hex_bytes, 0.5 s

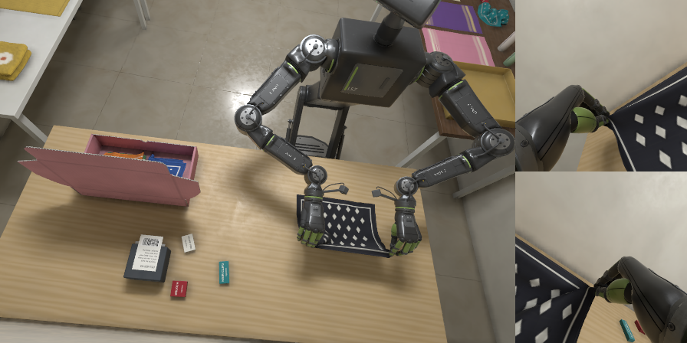R 271 935 185, -7 80 -60, -6 -60 -80, 0, tips 15 44 125, 21 54 127, 4 49 126, -13 47 121, -28 49 109. L 555 935 161, -5 80 -59, 7 60 80, 0, tips 17 -44 125, 23 -54 127, 4 -47 124, -13 -47 122, -27 -49 110. Base. Camera 1082, 9 90 42, 100 -10 0

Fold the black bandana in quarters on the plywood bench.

7FC8198387D87ED7EEFFF8008008008008008008008008008008008008008008008087E683482D7F87F9FFF800800800800800800800800800800800800800800800800800800
